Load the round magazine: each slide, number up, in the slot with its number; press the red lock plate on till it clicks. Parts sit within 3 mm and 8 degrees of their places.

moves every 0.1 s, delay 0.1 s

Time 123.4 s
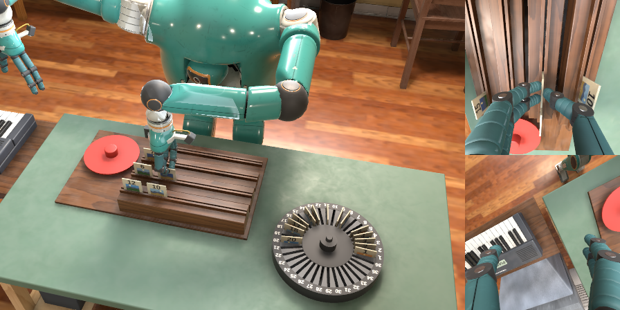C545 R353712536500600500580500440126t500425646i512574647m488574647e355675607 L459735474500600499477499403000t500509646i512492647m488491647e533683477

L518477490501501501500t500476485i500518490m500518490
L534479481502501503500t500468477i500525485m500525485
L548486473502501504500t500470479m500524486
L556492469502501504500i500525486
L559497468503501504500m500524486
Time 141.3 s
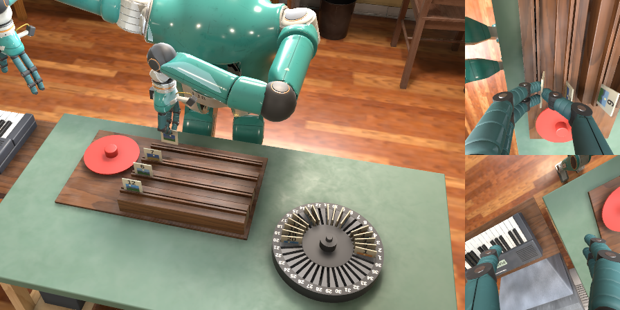C545 R353712536500600500580500441126t500425646i512574647m488574647e355674607 L460732505498600500470499405000t500506645i512492646m488492646e527686479

L553492461503512503500
L553495460503512502500
L553498460502512502500t500470479
L553500460502512502500
L554501460503512502500
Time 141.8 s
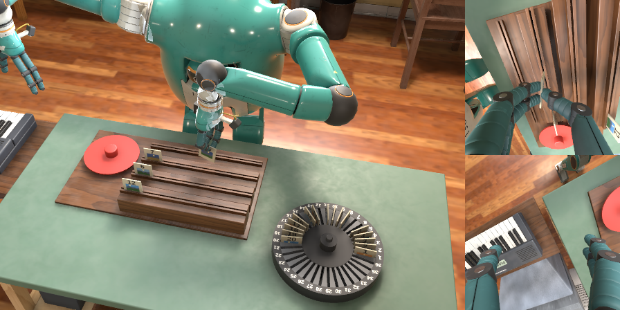C545 R353712536500600500580500441126t500425646i512574647m488574647e355674607 L492729483493600506448502414000t500505645i512492646m488492646e569688479

L553501460503512502500
L553501460503512502500
L553501460503512502500
L554501460503512501500
L553500461503512501500
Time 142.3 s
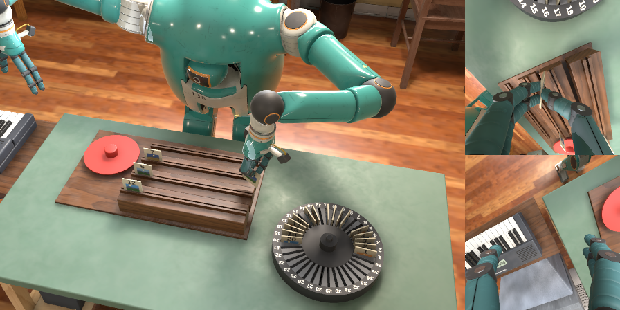C545 R353712536500600500580500441126t500425646i512574647m488574647e355674607 L520729461491598515431504428000t500505645i512492646m488492646e589689488

L553500461503512501500
L550501462502512501500e508490505
L543502467502511501500e503487502
L533501475501508500500m500525485e500491501
L521502485501505500500
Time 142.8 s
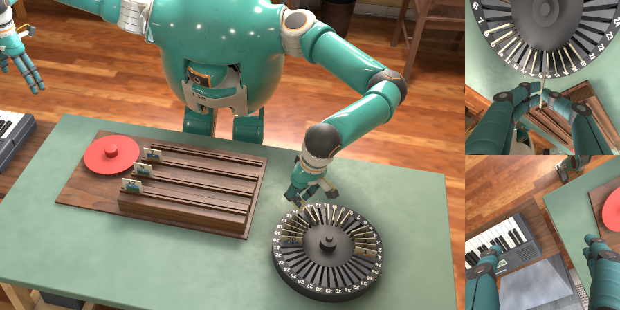C545 R353712536500600500580500441126t500425646i512574647m488574647e355675607 L543729445492597522419506442000t500505645i512492646m488492646e593686490

L510504492
L504504497500501499500
hold
hold
hold
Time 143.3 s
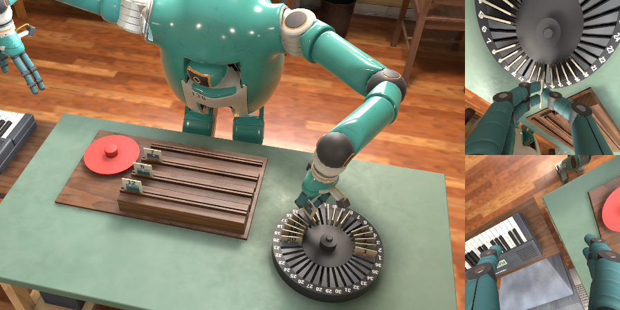C545 R353712536500600500580500441126t500425646i512574647m488574647e355674607 L548730442493597523417507445000t500505645i512492646m488492646e593685490

hold
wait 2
L499508499499500500500
L499516498498500501500
L500517499
L501512499
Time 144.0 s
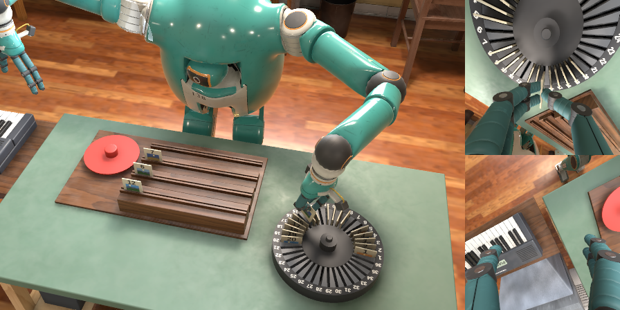C545 R353712536500600500580500441126t500425646i512574647m488574647e355674607 L548735441492597521417505445000t500505645i512492646m488492646e593687490

L501509499499499499500
L500508499498499498500
L499507501494500496500
L497507504490500494500
L496507506488500493500
